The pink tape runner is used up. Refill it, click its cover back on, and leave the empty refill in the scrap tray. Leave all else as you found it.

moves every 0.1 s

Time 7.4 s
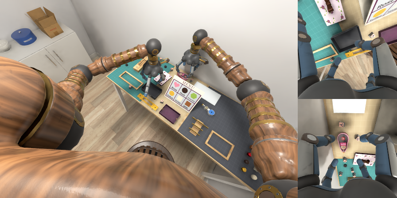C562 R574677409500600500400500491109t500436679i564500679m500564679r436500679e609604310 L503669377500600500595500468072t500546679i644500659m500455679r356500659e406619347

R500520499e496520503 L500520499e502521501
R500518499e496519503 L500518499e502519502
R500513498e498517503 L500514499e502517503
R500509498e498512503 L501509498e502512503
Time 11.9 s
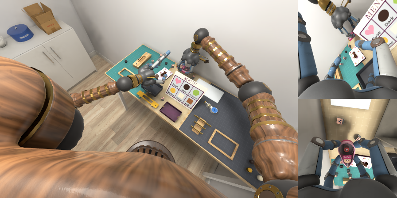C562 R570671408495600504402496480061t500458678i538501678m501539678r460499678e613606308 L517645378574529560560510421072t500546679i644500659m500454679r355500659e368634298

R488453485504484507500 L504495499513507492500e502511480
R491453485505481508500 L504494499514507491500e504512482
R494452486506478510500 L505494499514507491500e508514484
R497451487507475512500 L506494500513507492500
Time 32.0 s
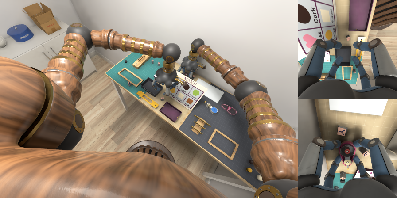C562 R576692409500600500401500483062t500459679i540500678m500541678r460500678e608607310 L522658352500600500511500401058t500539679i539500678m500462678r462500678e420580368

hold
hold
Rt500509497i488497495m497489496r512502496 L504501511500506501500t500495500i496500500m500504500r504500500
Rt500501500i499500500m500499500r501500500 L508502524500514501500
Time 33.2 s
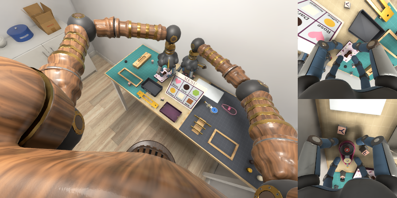C562 R575689409500600500402500483084t500448679i551500679m500552678r449500679e608605310 L527659387500600499418499443049t500534679i534500678m500466679r466500678e425572370

R510470488t500501500i501500500m500500501r499500500 L510500518501537500500
R521468476500501501500i498500500r502500500 L512499516501538499500e518497503
R530474466499502501500m500497500 L514499514501538499500
R534480461t500501500e536500471 L517500513501537500500
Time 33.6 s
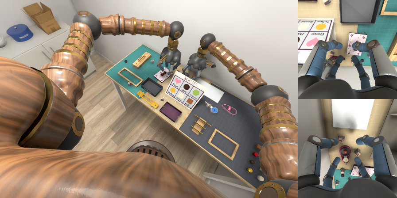C562 R585677398500600501401500484082t500450679i551500679m500551679r449500679e622604302 L533658395500600499400500497049t500534679i534500678m500466679r466500678e431570371

R534486459499501500500r501500500e535501468 L519502512501537500500
R535489458499501500500e533503465 L521503512501537500500
R534492458499502501500e530506463 L523504511501537500500
R534494457499502501500e527506462 L527504510501537500500
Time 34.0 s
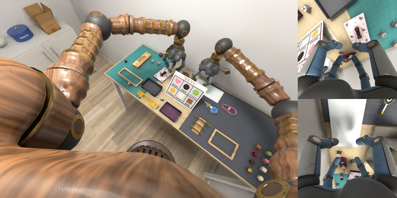C562 R600673381500600501401500487081t500450679i550500679m500550679r450500679e637606285 L543660400500600500414500551049t500534679i534500678m500466679r466500678e442570371

R533496456499503500500e524506461 L533506510501537500500
R532498456498503500500e522506460 L539509510501536499500
R531501455498504500500e519507459 L544512510501533499500
R530502454499504500500 L547515509501530500500
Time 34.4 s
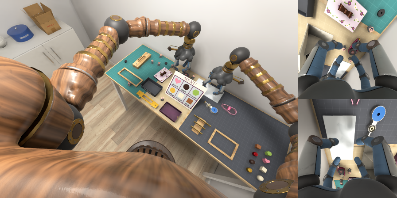C562 R614673362500600501400500492081t500450679i550500679m500550679r450500679e648609265 L561665405500600499452501588049t500534679i534500678m500466679r466500678e461574370

R528503453499505500500 L546519508501525500500
R525506452499507500500 L542523506501520499500
R519507451499508501500 L529524504501515499500
R511506450499508500500 L514522502502509499500
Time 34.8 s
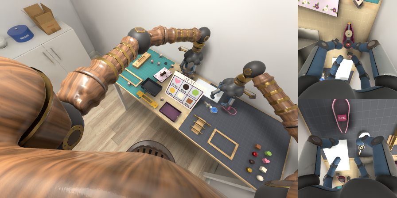C562 R623675343499600501400499501081t500450679i550500679m500550679r450500679e652615243 L575674408499600498477501597049t500534679i534500678m500466679r466500678e484581362

R494502453499509500500e501510463 L503514501502504499500
R478498460499508500500e503502474
R476503475499505500500e505493490 Le505499498
R483511489498502500500e503495501
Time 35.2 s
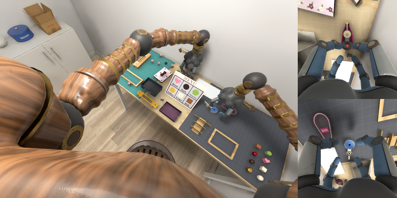C562 R618676327500600502401500512081t500450679i550500679m500550679r450500679e654616229 L577678409500600500480500598049t500534679i534500678m500466679r466500678e487582361

R492510497e500499505
R497504500
R498500500
hold
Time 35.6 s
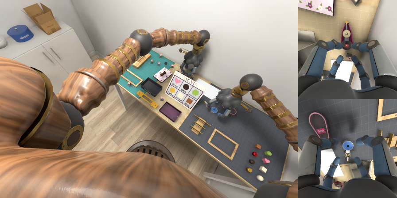C562 R616679326500600500401500513081t500450679i550500679m500550679r450500679e654616230 L577678409500600500480500598049t500534679i534500678m500466679r466500678e487582361

hold
hold
L498499499
R498499500 L497498499
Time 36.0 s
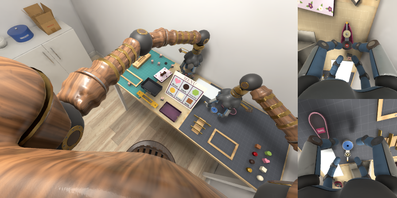C562 R616679327500600500401500513081t500450679i550500679m500550679r450500679e654616230 L577678409500600500480500598049t500534679i534500678m500466679r466500678e486582361

R497499500
L497498499
hold
hold
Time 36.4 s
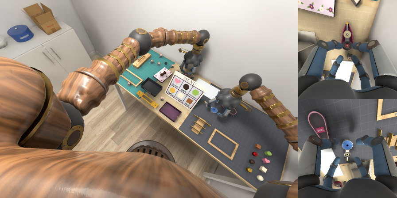C562 R615679327500600500401500513081t500450679i550500679m500550679r450500679e654616230 L576678409500600500480500598049t500534679i534500678m500466679r466500678e486582362

L498507499
L498516499500501500500
R499499500 L498520499
L498518499
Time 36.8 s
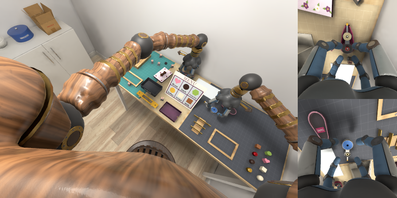C562 R615679327500600500401500513081t500450679i550500679m500550679r450500679e654616230 L576685409499600500481500598049t500534679i534500678m500466679r466500678e487586360

L498515499
L498512498
L498506498
hold
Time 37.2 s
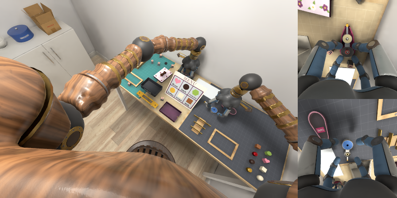C562 R615679327500600500401500513081t500450679i550500679m500550679r450500679e654616230 L576689409500600500481500598048t500534679i534500678m500466679r466500678e488589359

hold
Lt500497500i498500500m500502500r502500500
Lt500495500i496500500m500505500r504500500
hold
Lt500495500i496500500m500505500r504500500
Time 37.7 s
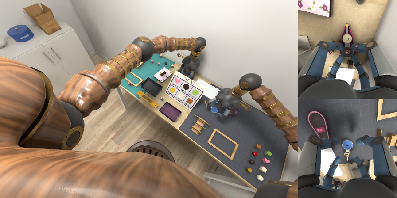C562 R615679327500600500401500513081t500450679i550500679m500550679r450500679e654616230 L576689409499600501481499598042t500530679i531500678m500469679r469500679e488589359

Lt500495500i496500500m500500499r505500500
Lt500501500i496500500m500500499r499500500
Lt500499499i499500499m500503498r502500499
Lt500498499i497500499m500507498r504501498
L499500499t500497499i498500499
L499497499r505500498
L498493499
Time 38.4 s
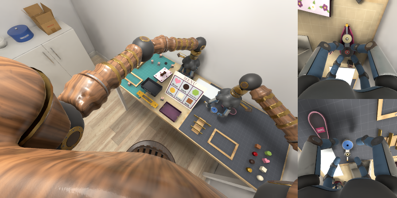C562 R615679327500600500401500513081t500450679i550500679m500550679r450500679e654616230 L576689409499600500481500598040t500529679i529500679m500470679r470500679e489589359

L498488499
L498486499
L498484499e502491501
L499484498e503490501
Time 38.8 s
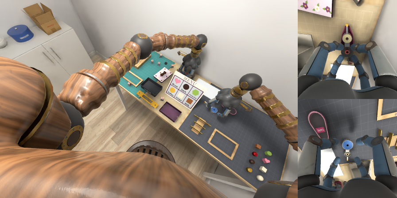C562 R615679327500600500401500513081t500450679i550500679m500550679r450500679e654616230 L576683409500600500481500598040t500529679i529500679m500470679r470500679e486585360

L499489499
hold
hold
hold
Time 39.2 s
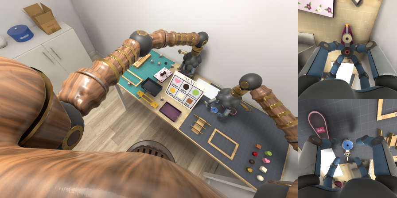C562 R615679327500600500401500513081t500450679i550500679m500550679r450500679e654616230 L576681409500600500481500598040t500529679i529500679m500470679r470500679e486583361

Li497500499m499504499r504500499
L498497499
L494487501
L487478503
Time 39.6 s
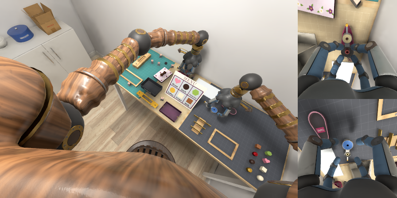C562 R615679327500600500401500513081t500450679i550500679m500550679r450500679e654616230 L575677409500600500481500598040t500529679i529500679m500470679r470500679e485582362

L470477508
L454482511500501499500e457490516
L445489509499502499500e449492515
L444495503499502500500e449496511
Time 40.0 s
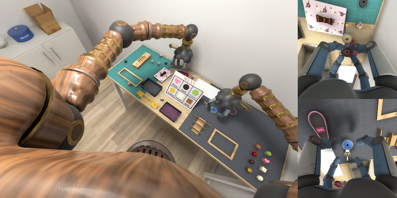C562 R615679327500600500401500513081t500450679i550500679m500550679r450500679e654616230 L555671413501600501483500599040t500529679i529500679m500470679r470500679e465577369

L445498496499502501500e448499507
L446498489499502501500e447499504
L447500481499503500500e448500502
L449501475499503500500e449498499
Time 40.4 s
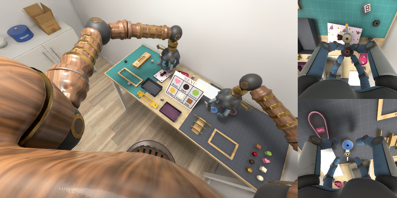C562 R616679327500600500401500513081t500450679i550500679m500550679r450500679e654616230 L533671407501600501487499599040t500529679i529500679m500470679r470500679e440576371

L453500469499503501500e452497496
L457500464499503501500e455497494
L462499458e460498493
L467499455499502500500e464498492
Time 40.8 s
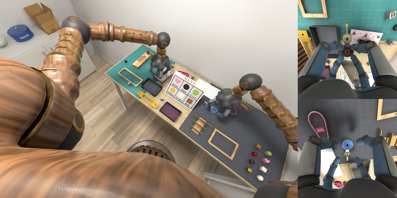C562 R616679327500600500401500513081t500450679i550500679m500550679r450500679e654616230 L517671394500600501490499599040t500529679i529500679m500470679r470500679e418574369

L472500452e470499492
L477502453499501501500
L485510465499501501500
L493516480
